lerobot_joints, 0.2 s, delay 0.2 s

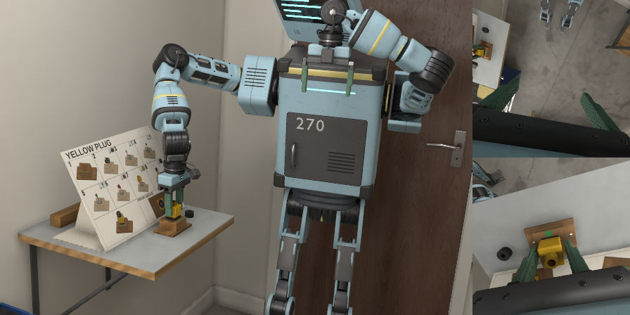R joints -52 131 25 101 -74 47 -47, 424 -391 67, -1 0 -100, 99 -16 -1, 46. L joints 121 13 -69 88 113 -115 85, 364 27 464, 1 0 -100, 0 100 0, 110. Torso joints 512. Base. Camera 1971 245 714, -92 -27 -27, -29 96 5
{"right_j1.pos": -52.0, "right_j2.pos": 130.6, "right_j3.pos": 24.7, "right_j4.pos": 100.8, "right_j5.pos": -74.3, "right_j6.pos": 46.8, "right_j7.pos": -46.6, "right_grip.pos": 42, "left_j1.pos": 121.4, "left_j2.pos": 12.6, "left_j3.pos": -68.9, "left_j4.pos": 87.9, "left_j5.pos": 113.0, "left_j6.pos": -114.8, "left_j7.pos": 84.7, "left_grip.pos": 100, "t1.pos": 511.9, "forward.pos": 0.0, "left.pos": 0.0, "turn_left.pos": 0.0}

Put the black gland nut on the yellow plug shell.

{"right_j1.pos": -46.1, "right_j2.pos": 129.1, "right_j3.pos": 24.2, "right_j4.pos": 103.3, "right_j5.pos": -72.8, "right_j6.pos": 51.0, "right_j7.pos": -47.5, "right_grip.pos": 42, "left_j1.pos": 121.4, "left_j2.pos": 12.6, "left_j3.pos": -68.9, "left_j4.pos": 87.9, "left_j5.pos": 113.0, "left_j6.pos": -114.8, "left_j7.pos": 84.7, "left_grip.pos": 100, "t1.pos": 512.0, "forward.pos": 0.0, "left.pos": 0.0, "turn_left.pos": 0.0}
